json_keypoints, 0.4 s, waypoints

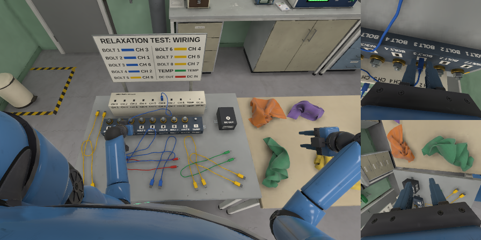R 527 -376 1123, 46 22 -86, -80 -32 -50, 40. L 487 420 919, 60 18 -78, -29 96 0, 25. Base. Head 16 58. Camera 98 19 1750, 52 14 -84, 27 -96 0
{"right": {"points": [472.5, -401.7, 1226.1, 551.3, -366.1, 1137.7, 503.3, -385.3, 1107.5]}, "left": {"points": [415.0, 397.9, 1012.8, 480.5, 441.2, 919.3, 493.5, 398.2, 919.3]}, "base": [0.0, 0.0, 0.000], "head": [0.271, 1.004]}

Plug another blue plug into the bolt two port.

{"right": {"points": [472.0, -402.1, 1226.2, 550.8, -366.6, 1137.8, 502.9, -385.7, 1107.6]}, "left": {"points": [383.5, 382.1, 1091.2, 433.2, 432.7, 990.5, 442.4, 378.1, 983.1]}}
